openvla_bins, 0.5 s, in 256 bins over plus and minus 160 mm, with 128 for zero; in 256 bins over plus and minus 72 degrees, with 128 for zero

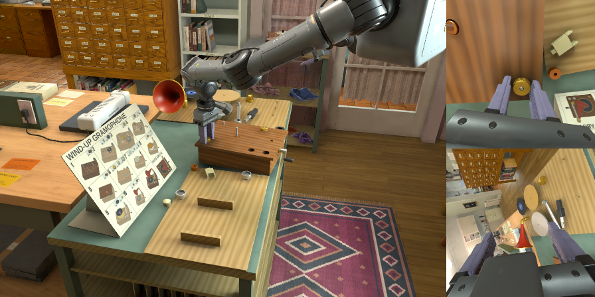R 333 -419 1682, -63 12 77, 40 90 19, 94. L -63 -42 1498, 1 87 49, -59 40 -71, 34. Base. Camera 798, -1 -87 -49

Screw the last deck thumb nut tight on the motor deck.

128 128 128 128 128 128 255 128 128 128 127 77 99 67 128 128 128
